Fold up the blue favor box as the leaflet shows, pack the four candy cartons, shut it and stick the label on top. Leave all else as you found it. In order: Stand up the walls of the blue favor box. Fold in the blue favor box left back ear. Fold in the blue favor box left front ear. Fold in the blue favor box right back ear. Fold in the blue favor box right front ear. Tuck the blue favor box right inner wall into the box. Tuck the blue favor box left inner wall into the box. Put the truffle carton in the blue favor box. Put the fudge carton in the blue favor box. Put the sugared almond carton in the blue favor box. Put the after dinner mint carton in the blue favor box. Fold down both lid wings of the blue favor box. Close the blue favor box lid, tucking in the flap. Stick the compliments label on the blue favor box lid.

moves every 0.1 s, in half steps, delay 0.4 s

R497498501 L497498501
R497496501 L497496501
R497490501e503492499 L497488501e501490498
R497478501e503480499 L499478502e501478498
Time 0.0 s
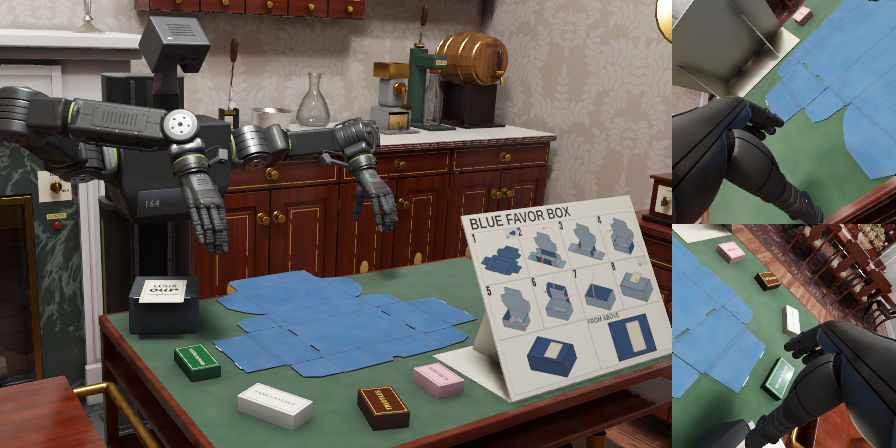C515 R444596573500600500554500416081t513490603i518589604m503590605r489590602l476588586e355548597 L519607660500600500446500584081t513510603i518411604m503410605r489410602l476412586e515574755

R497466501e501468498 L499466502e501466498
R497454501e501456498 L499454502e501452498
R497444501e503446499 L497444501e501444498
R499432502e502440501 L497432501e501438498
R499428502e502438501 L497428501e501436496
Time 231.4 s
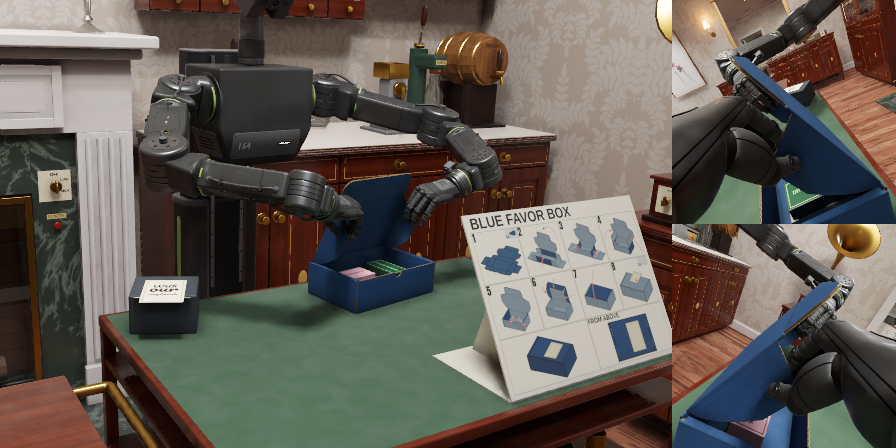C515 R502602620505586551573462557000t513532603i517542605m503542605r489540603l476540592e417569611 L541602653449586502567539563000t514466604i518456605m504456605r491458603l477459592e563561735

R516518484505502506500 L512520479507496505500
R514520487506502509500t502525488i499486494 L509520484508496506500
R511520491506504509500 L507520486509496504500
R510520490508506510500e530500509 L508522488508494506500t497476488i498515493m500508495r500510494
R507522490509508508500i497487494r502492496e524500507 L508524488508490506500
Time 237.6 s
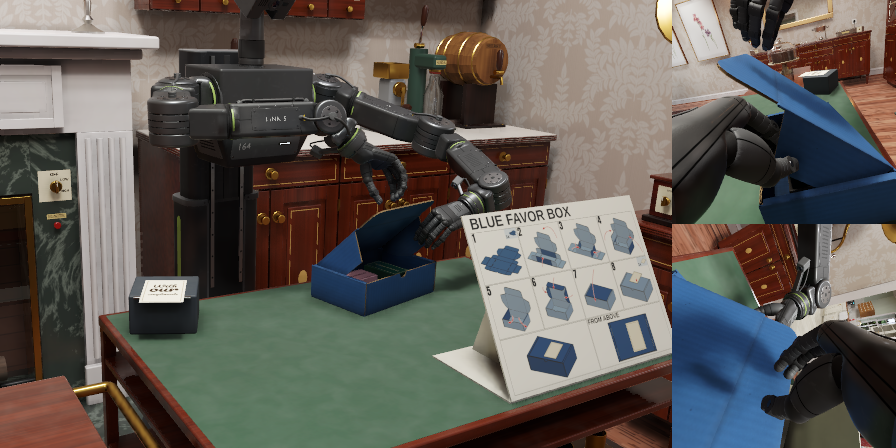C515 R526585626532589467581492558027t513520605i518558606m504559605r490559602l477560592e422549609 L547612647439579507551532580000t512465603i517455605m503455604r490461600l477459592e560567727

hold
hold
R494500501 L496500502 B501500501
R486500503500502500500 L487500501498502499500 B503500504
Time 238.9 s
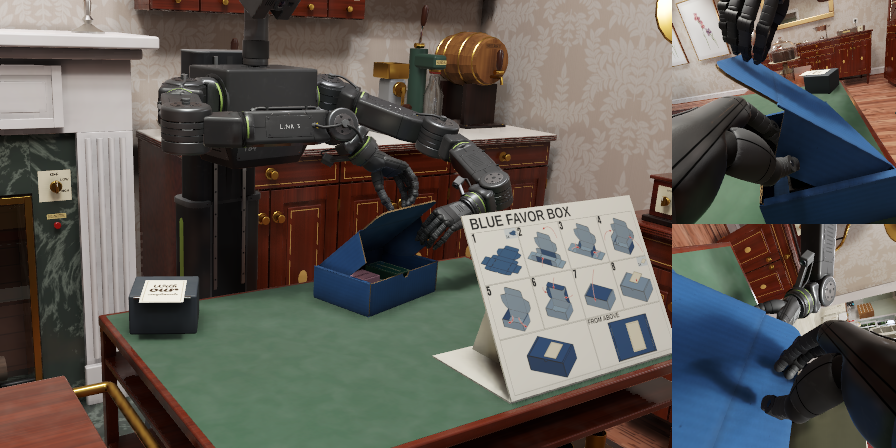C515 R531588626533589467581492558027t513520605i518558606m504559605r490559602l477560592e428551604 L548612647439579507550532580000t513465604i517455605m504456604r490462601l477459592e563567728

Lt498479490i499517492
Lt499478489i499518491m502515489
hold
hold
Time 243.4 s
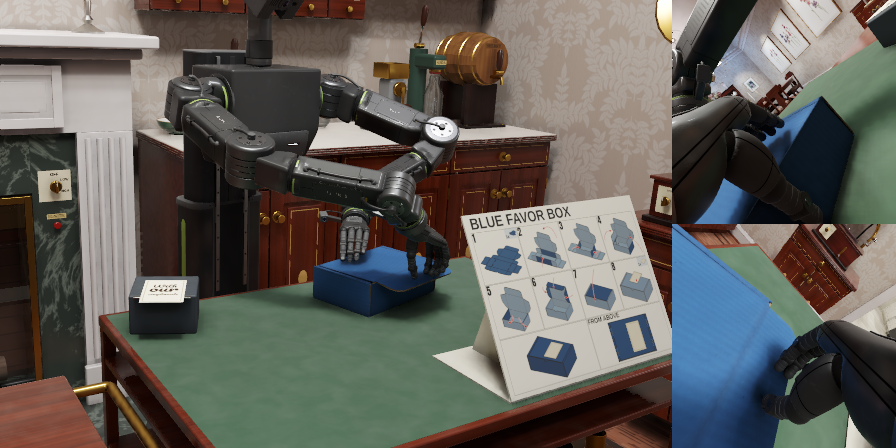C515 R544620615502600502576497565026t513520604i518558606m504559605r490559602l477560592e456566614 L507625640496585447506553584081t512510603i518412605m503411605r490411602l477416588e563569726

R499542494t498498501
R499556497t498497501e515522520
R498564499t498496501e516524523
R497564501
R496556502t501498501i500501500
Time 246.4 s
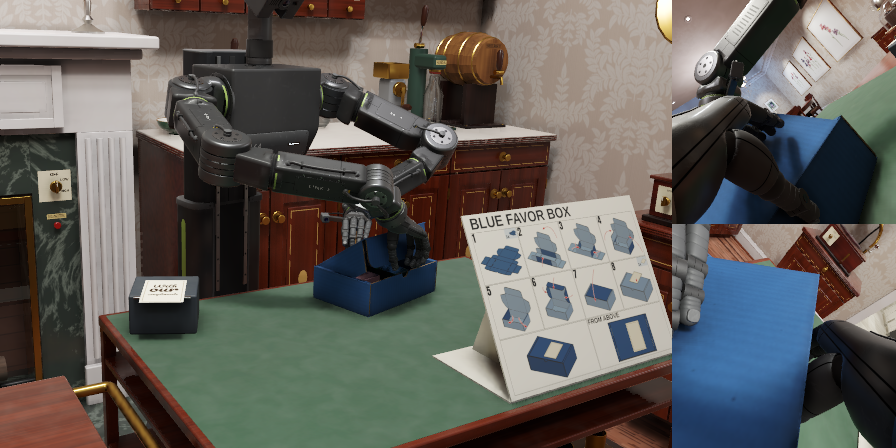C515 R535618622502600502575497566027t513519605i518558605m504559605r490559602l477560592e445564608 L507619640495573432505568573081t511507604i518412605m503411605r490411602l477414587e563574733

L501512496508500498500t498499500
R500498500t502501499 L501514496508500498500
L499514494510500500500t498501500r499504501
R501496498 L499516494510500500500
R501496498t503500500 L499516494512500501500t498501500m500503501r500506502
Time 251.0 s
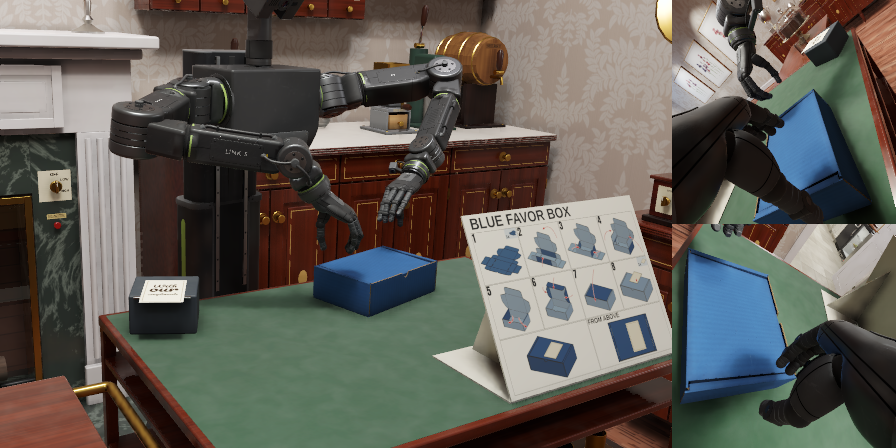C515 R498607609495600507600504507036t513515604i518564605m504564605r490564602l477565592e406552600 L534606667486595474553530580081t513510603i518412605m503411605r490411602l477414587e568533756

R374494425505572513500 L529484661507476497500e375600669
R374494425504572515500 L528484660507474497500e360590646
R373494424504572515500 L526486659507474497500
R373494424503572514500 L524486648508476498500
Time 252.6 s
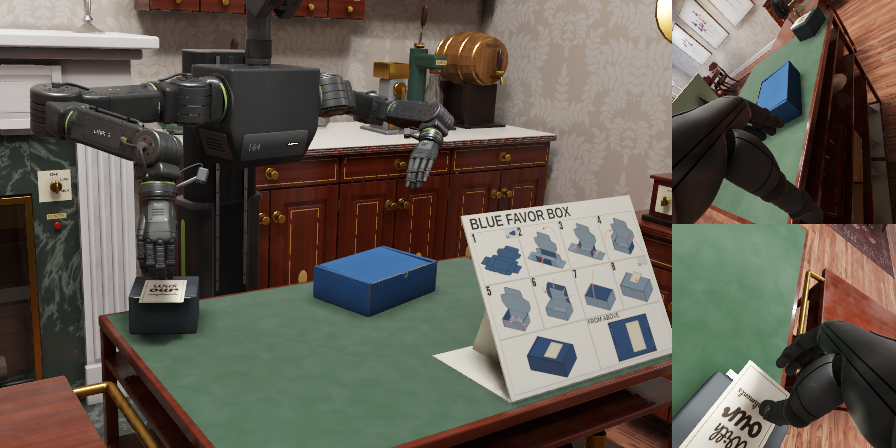C515 R425607567497596527515527405036t512515604i518564605m504564605r490564602l477565592e362547621 L551598728493598484538517591081t513510604i518412605m503411605r490411602l477414587e525561816

hold
hold
hold
R501498503
L502498501
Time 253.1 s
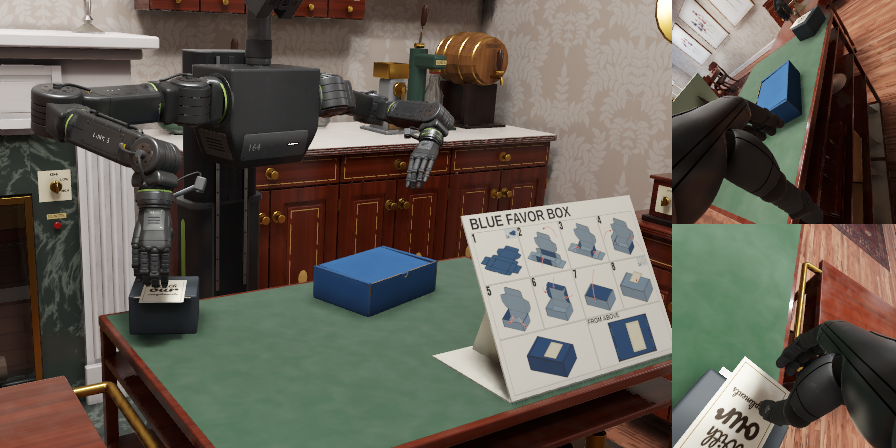C515 R424610566496596527513527405036t512515604i518564605m504564605r490564602l477565592e362547621 L551598728493599484538517591081t513510604i518412605m503411605r490411602l477414587e525561816

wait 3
R499522497500502500500 L499500502
R499544494
R499558494500504500500
R498556499
R496540509
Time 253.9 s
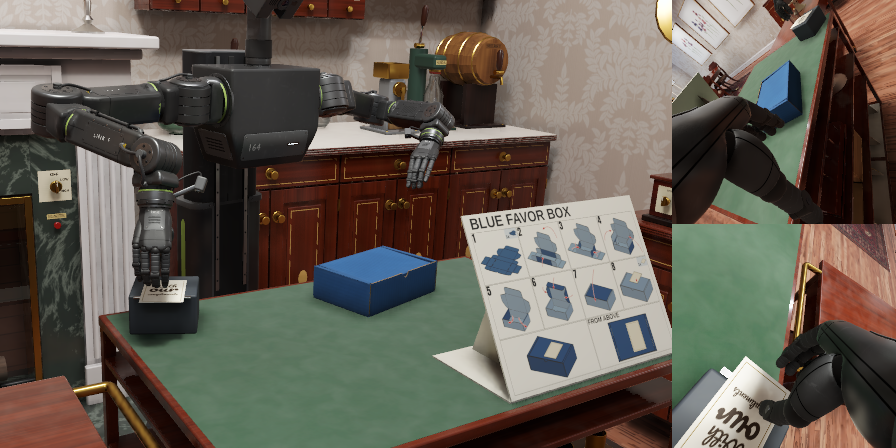C515 R424610566496596527513527405036t512515604i518564605m504564605r490564602l477565592e362547621 L552598728493599484538517591081t513510604i518412605m503411605r490411602l477414587e525561816

R496522519
R496504524
R496490524
R497480518
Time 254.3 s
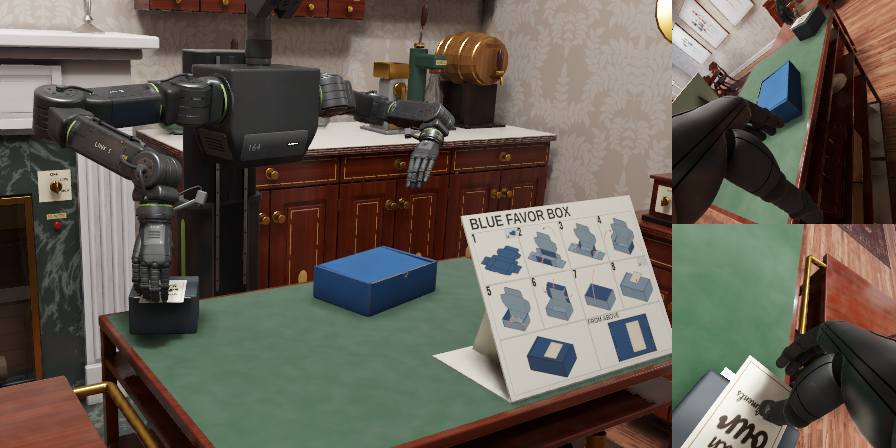C515 R424617565496596528511528405036t512515604i518564605m504564605r490564602l477565592e364548619 L552598728493599484538517591081t513510604i518412605m503411605r490411602l477414587e525561816

R498476513
R499482509
hold
hold
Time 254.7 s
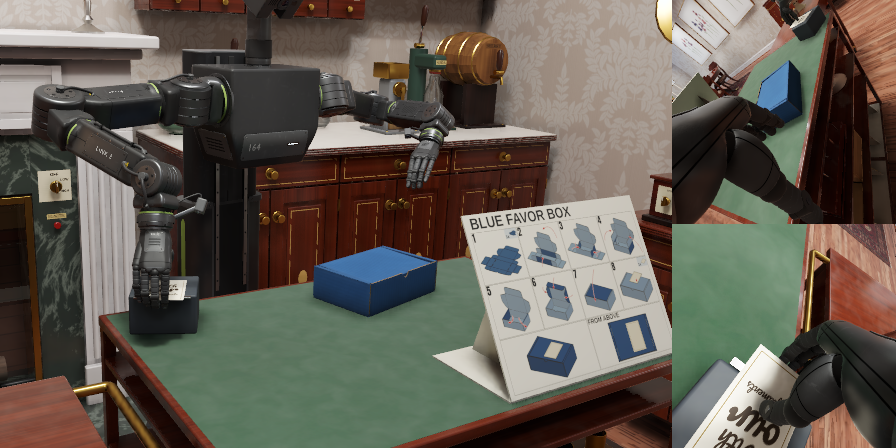C515 R424620568497596527511527404036t512515604i518564605m504564605r490565602l477565592e363548620 L552598728493599484538517591081t513510604i518412605m503411605r490411602l477414587e525561816

hold
R499498502
hold
Rt500502500i500497500m500497500r500498500l500501500
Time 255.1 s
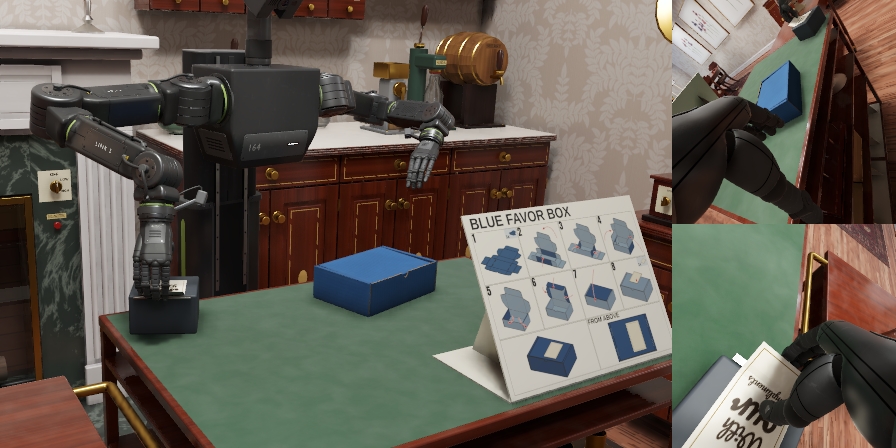C515 R424617570497596527511527404037t512515604i518564605m504564605r490565602l477566592e362548621 L552598728493599484538517591081t513510604i518412605m503411605r490411602l477414587e525561816

Rt500505500i500494500m500495500r500495500
R499500502
Rt500504500i500494500m500495500r500496500
Rt500504500i500494500m500495500r500496500
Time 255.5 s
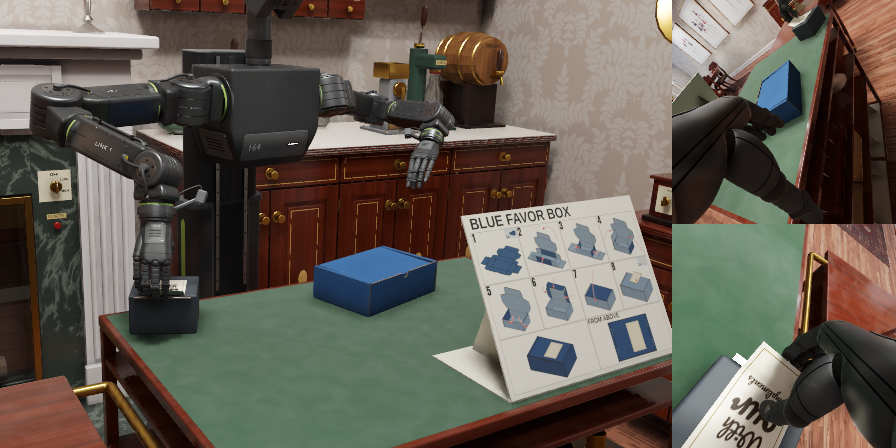C515 R424616570497596527511527404036t512515604i518564605m504564605r490565602l477566592e362548621 L552598728493599484538517591081t513510604i518412605m503411605r490411602l477414587e525561816

Ri500494500m500495500r500496500
Rt500504500i500494500m500495500r500496500
Rt500504500i500494500m500495500r500496500
Rt500504500i500494500m500495500r500496500
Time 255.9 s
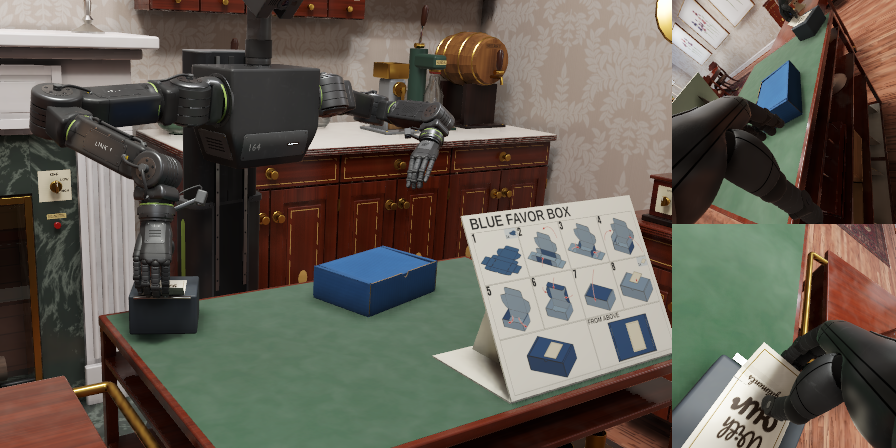C515 R424617570497596527511528404025t513520604i518557606m504558605r490559602l477567592e362548621 L552598728493599484538517591081t513510604i518412605m503411605r490411602l477414587e525561816

Rt500504500i500494500m500495500r500496500
Rt500504500i500493500m499495500r500496500
Rt500504500m499495500r500496500
Rt500504500m500495500r500496500
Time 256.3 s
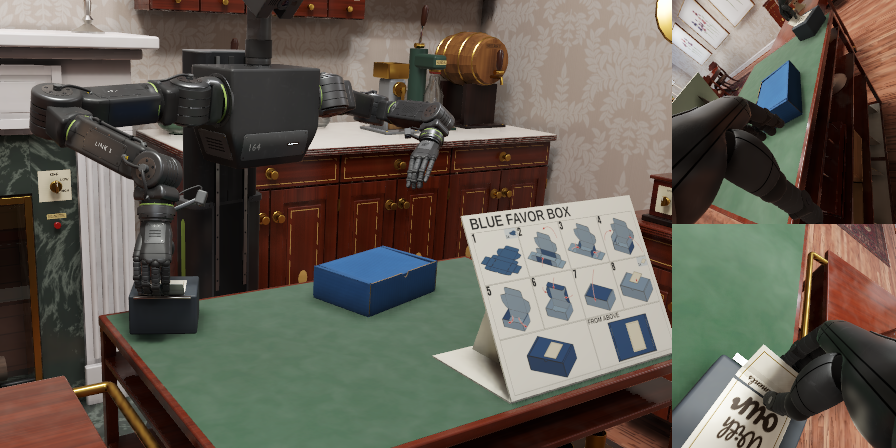C515 R424617570497596527511528404014t513524604i518549606m504552605r490554602l477567592e362548621 L552598728493599484538517591081t513510604i518412605m503411605r490411602l477414587e525561816

Rt500504500m500495500r500496500
Rt500504500r500496500
Rt500504500r500496500
R498498503t500505498i500496499m500498499r500492500
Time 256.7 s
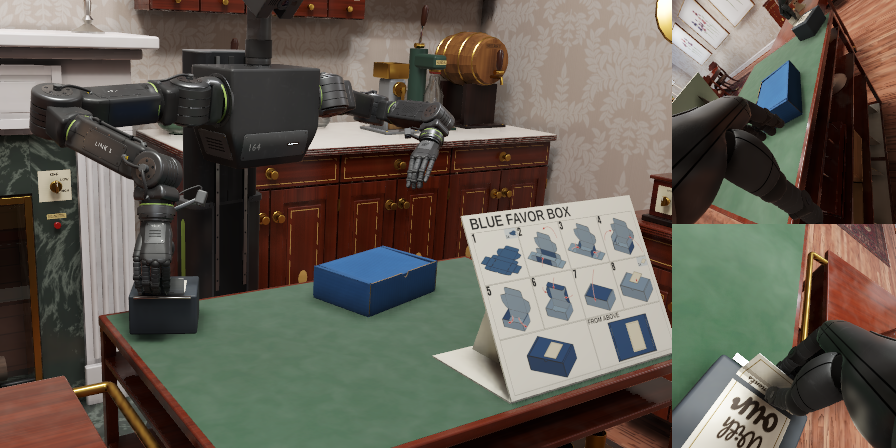C515 R424617570497596527511528404003t513529604i518543606m503546606r490549602l477567592e362548621 L552598728493599484538517591081t513510604i518412605m503411605r490411602l477414587e525561816

R499498504t501511495i499492497m501496497
Rt502517492i499489495m501495496
R499498504
R499496504m500495498
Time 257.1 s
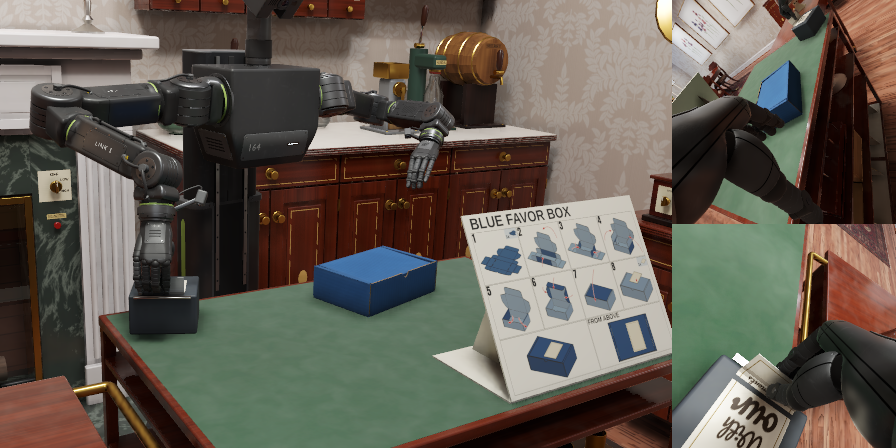C515 R424617570497596527511528404000t513531605i518543606m503542606r490544602l477567592e362548621 L552598728493599484538517591081t513510604i518412605m503411605r490411602l477414587e525561816

Rt501515494
R501494503
R499494502i497490496
R499494502
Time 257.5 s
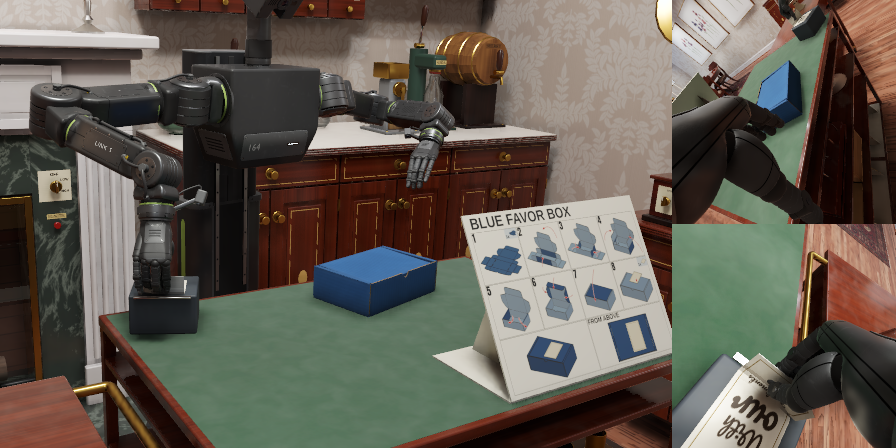C515 R424617570497596527511527404000t513533604i519541605m504542605r490539602l477567592e362548621 L552598728493599484538517591081t513510604i518412605m503411605r490411602l477414587e525561816

R499494502
hold
hold
hold
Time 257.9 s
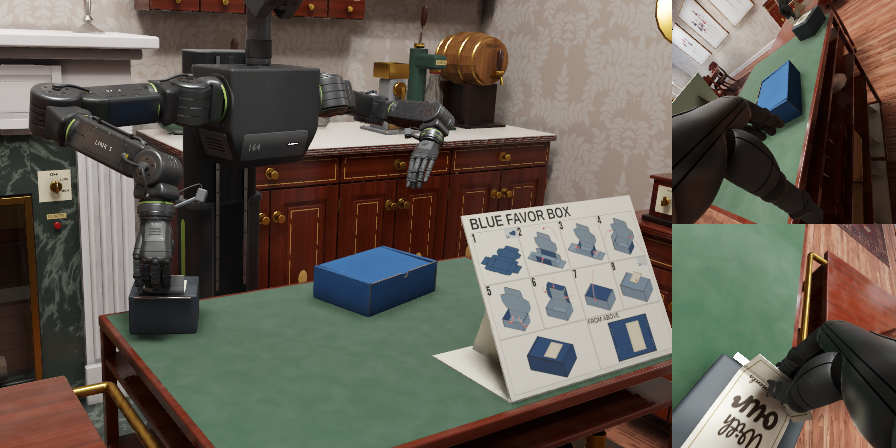C515 R424616570497596527511527404000t513533604i517541605m503542605r490539602l477567592e361548622 L552598728493599484538517591081t513510604i518412605m503411605r490411602l477414587e525561816

R497484508494500498500
R496470512490500498500
R496454519485500497500
R496444524485500497500
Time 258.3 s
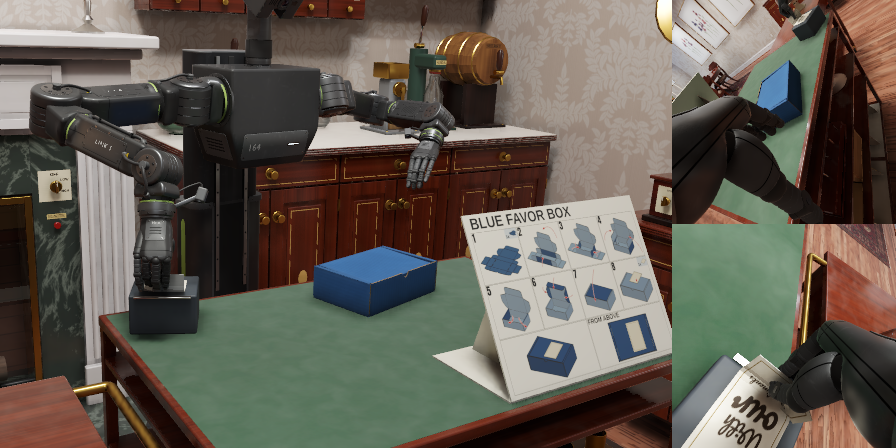C515 R424615570497596527511527404000t512533604i516541605m503542605r490539602l477567592e361548622 L552598728493599484538517591081t513510604i518412605m503411605r490411602l477414587e525561816

R496436527487500498500e472500529 Le501500498
R497430529491500499500
R496426531493500500500
R494426533
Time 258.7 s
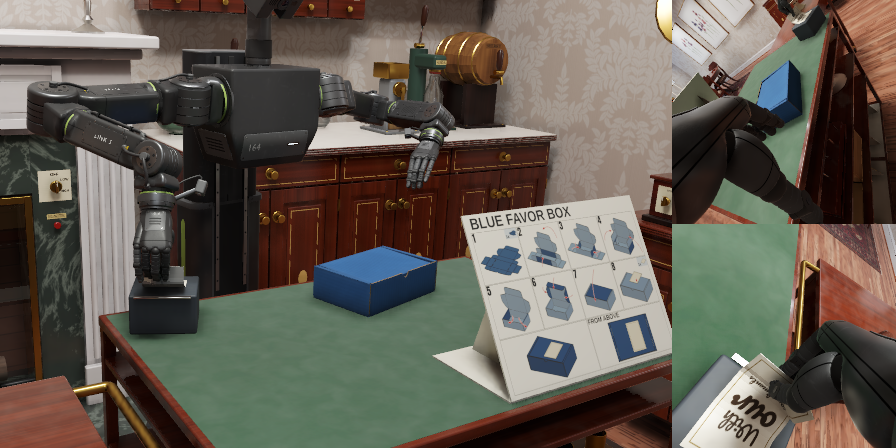C515 R424611572498598522511522403000t512533604i516541605m503542605r490539602l477567592e359547624 L552598728493599484538517591081t513510604i518412605m503411605r490411602l477414587e525561816

R494428533
R497436529
R498456520500500500500
hold
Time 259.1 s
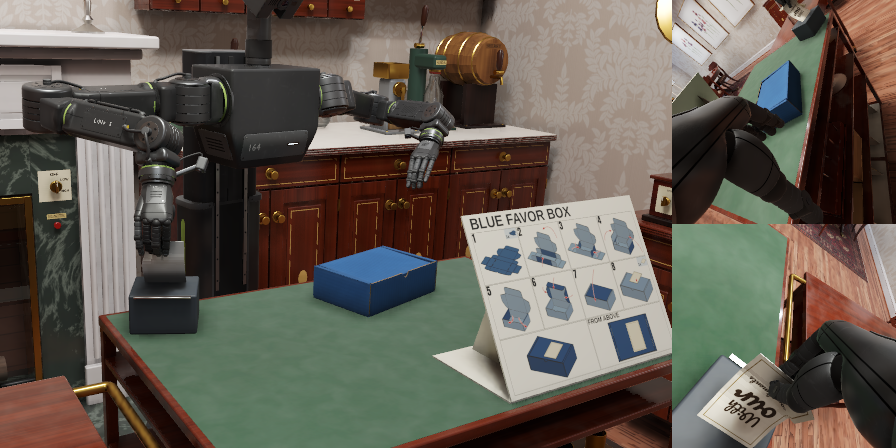C515 R423600576498599516511516402000t512533604i516541605m503541605r490538602l477567592e355547628 L552598728493599484538517591081t513510604i518412605m503411605r490411602l477414587e525561816

hold
R499496502
R499498502
hold
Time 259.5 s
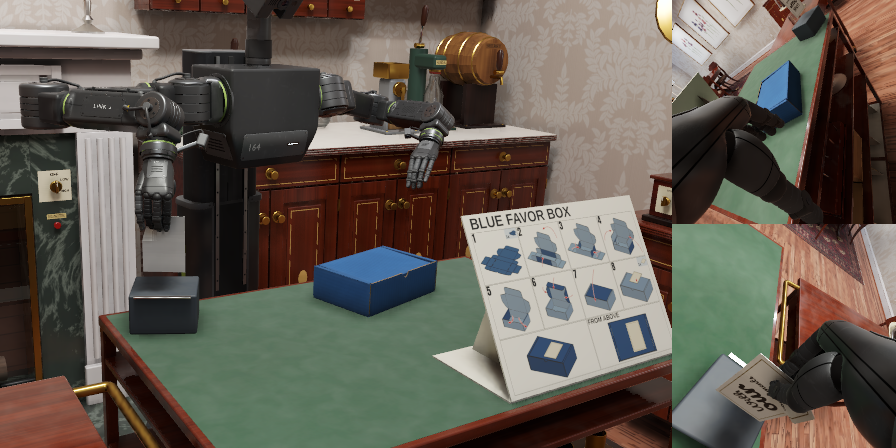C515 R423591580498599515511515402000t512533604i516541605m503541605r490538602l477567592e353546631 L552598728493599484538517591081t513510604i518412605m503411605r490411602l477414587e525561816

hold
Re499488502 Le500500500
Re501476503
Re501466503
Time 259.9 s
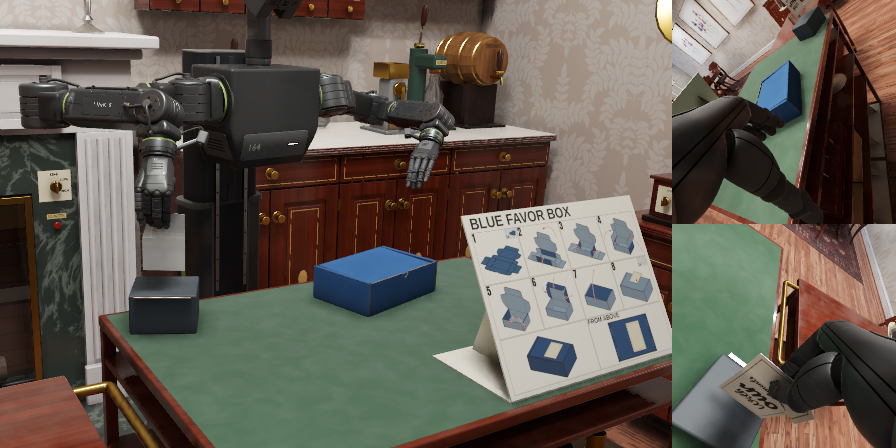C515 R423590580498599516511516402000t512533604i516541605m503541605r490538602l477567592e353546631 L552598728493599484538517591081t513510604i518412605m503411605r490411602l477414587e525561816

Re501462503
Re501460503
Re503456502
Re506450502
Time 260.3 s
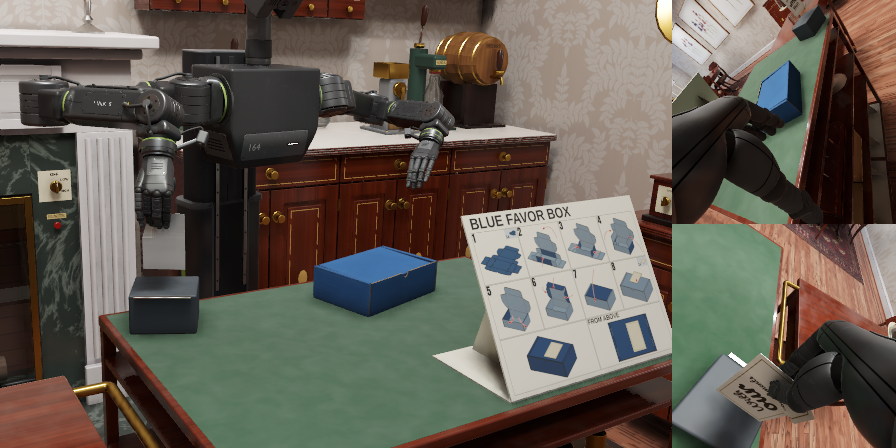C515 R423590580498599516511516402000t512533604i516541605m503541605r490538602l477567592e353545631 L552598728493599484538517591081t513510604i518412605m503411605r490411602l477414587e525561816

Re509448501
Re510442502
Re512438504
Re519428504
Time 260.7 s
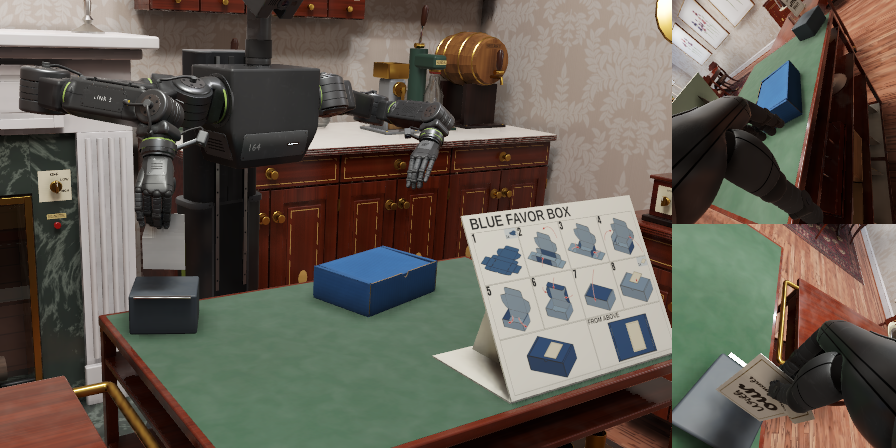C515 R423590580498599516511516402000t512533604i516541605m503541605r490538602l477567592e353539632 L552598728493599484538517591081t513510604i518412605m503411605r490411602l477414587e525561816

Re527420504
Re535408505
Re544402506
R524500500501496498500e548434487
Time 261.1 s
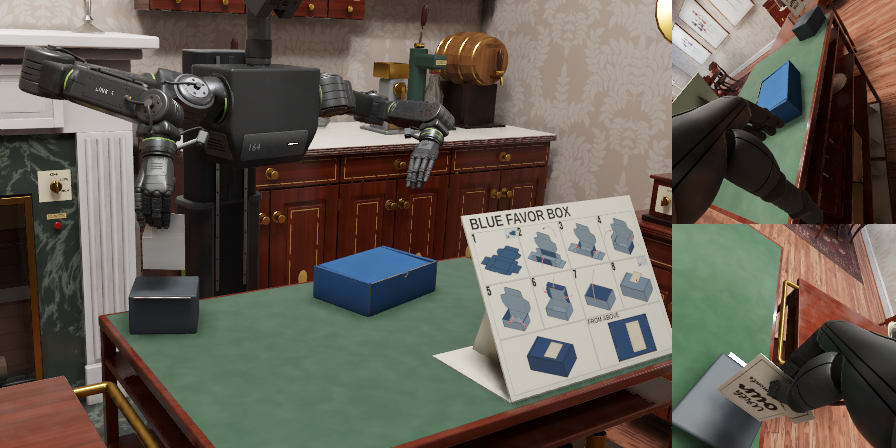C515 R423590580498599516511516402000t512533604i516541605m503541605r490538602l477567592e354530632 L552598728493599484538517591081t513510604i518412605m503411605r490411602l477414587e525561816

R558500497503492499500i501489495e546486459
R599502494506486502500e549538427
R624502489508484503500e567548410
R640504488508482503500e600514411
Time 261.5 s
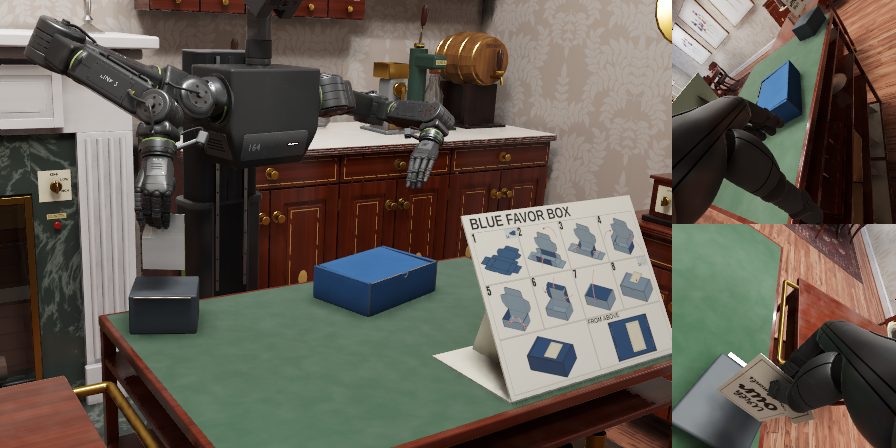C515 R422590580498599516511516402000t512533604i516541605m503541605r490538602l477567592e359517633 L552598728493599484538517591081t513510604i518412605m503411605r490411602l477414587e525561816

R649504489509482501500
R657504492509480501500
R662504495510478502500
R662504498510478502500t501514494
